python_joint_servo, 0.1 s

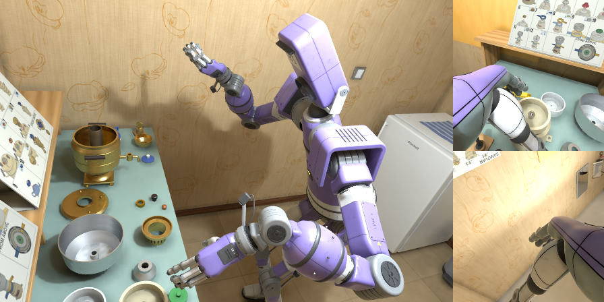R joints 47 44 1 139 -3 -26 -54, 498 -259 573, 65 -39 65, 39 91 15, 96, tips 15 -12 123, 21 106 124, 4 106 125, -13 107 122. L joints 18 65 22 121 52 -65 80, 508 389 271, 45 -45 -77, -71 -71 0, 96, tips 15 12 123, 21 -106 124, 4 -106 125, -13 -107 122. Torso joints 419. Base. Camera 590 853 909, -21 -80 -56, -98 14 16
right.servo_j([0.827, 0.775, 0.022, 2.424, -0.055, -0.457, -0.949])
right.gripper.move(0.096)
right.move_thumb(0.015, -0.012, 0.123)
right.move_index(0.021, 0.106, 0.124)
right.move_middle(0.004, 0.106, 0.125)
right.move_ring(-0.013, 0.107, 0.122)
left.servo_j([0.321, 1.134, 0.389, 2.106, 0.907, -1.133, 1.393])
left.gripper.move(0.096)
left.move_thumb(0.015, 0.012, 0.123)
left.move_index(0.021, -0.106, 0.124)
left.move_middle(0.004, -0.106, 0.125)
left.move_ring(-0.013, -0.107, 0.122)
torso.move(0.419)
base.move(0.000, 0.000, 0.000)

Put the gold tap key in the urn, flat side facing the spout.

right.servo_j([0.801, 0.676, -0.039, 2.409, 0.030, -0.766, -0.826])
left.servo_j([0.322, 1.134, 0.389, 2.105, 0.908, -1.133, 1.393])
